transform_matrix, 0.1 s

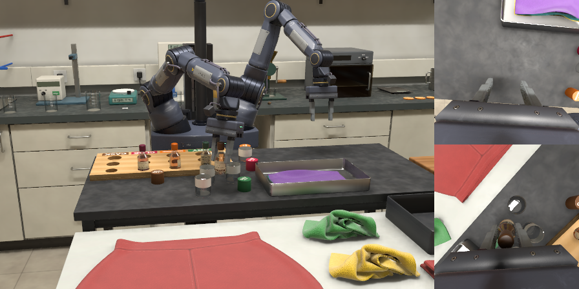R 664 -17 112, 18 -17 -97, -68 -73 0, 38. L 356 423 156, 17 0 -99, -1 -100 0, 59. Base. Camera 2005 -223 550, -95 14 -28, 15 99 -1
right matrix: 0.711 -0.680 0.178 0.664 -0.660 -0.733 -0.165 -0.017 0.243 0.000 -0.970 0.112; gripper: 0.038
left matrix: 0.985 -0.014 0.171 0.356 -0.014 -1.000 -0.003 0.423 0.171 0.000 -0.985 0.156; gripper: 0.059
base: 0.000 0.000 0.000

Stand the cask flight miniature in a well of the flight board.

right matrix: 0.710 -0.681 0.179 0.650 -0.660 -0.732 -0.166 -0.048 0.244 0.000 -0.970 0.134; gripper: 0.034
left matrix: 0.985 -0.014 0.173 0.356 -0.014 -1.000 -0.001 0.423 0.173 -0.001 -0.985 0.156
